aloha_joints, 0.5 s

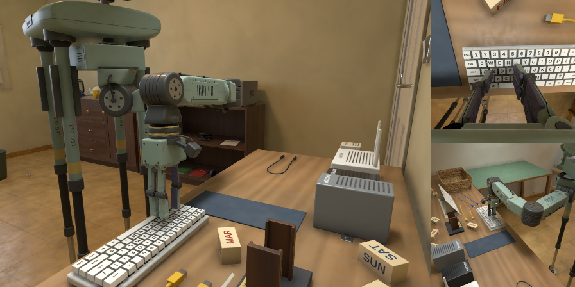R joints -46 93 84 115 -92 -91 91, 676 -99 790, 7 -3 -100, 33 -94 6, 42. Torso joints 567. Base. Camera 1181 -394 1061, -74 63 -23, 65 76 0
[-0.803, 1.620, 1.470, 2.014, -1.602, -1.583, 1.588, 0.35, 0.567, 0.000, 0.000, 0.000]

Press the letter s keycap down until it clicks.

[-0.811, 1.721, 1.464, 2.214, -1.366, -1.559, 1.497, 0.90, 0.572, 0.000, 0.000, 0.000]
